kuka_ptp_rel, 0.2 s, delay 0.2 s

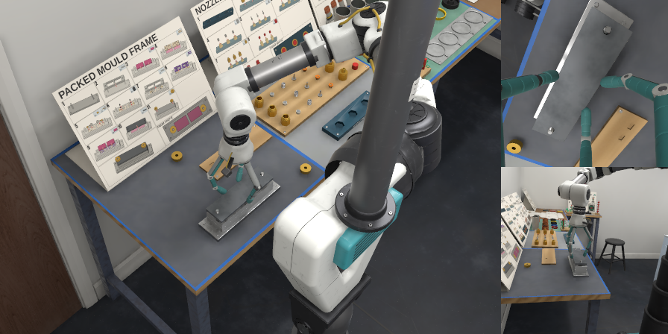R joints 77 51 -103 106 -107 70 -119, 427 -188 865, 2 -1 -100, 100 -2 2, 59, tips 0 -46 199, 26 17 199, -26 18 198. Torso joints 468. Base. Camera -283 517 2182, 43 -46 -78, -72 -69 1

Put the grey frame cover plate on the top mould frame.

PTP_REL {A1 -0.07, A2 -0.20, A3 0.02, A4 0.06, A5 -0.10, A6 0.05, A7 0.27}
GRIP(43.7)
